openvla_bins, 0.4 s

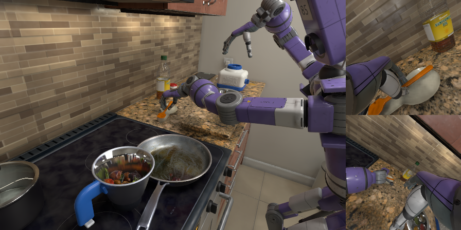R 291 -280 931, -4 90 43, -82 -27 50, 96, tips 15 -12 123, 21 106 124, 4 106 125, -13 107 122. L -30 -44 1126, -24 78 58, 88 42 -21, 8, tips 15 -36 124, 21 -60 125, 4 -58 125, -13 -56 121. Camera 1389, 4 -90 -43

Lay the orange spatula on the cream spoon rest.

128 128 128 128 128 128 255 128 128 128 128 128 128 128 128 128 128 128 128 127 137 133 128 127 126 0 128 128 128 128 128 128 128 128 128 128 128 128
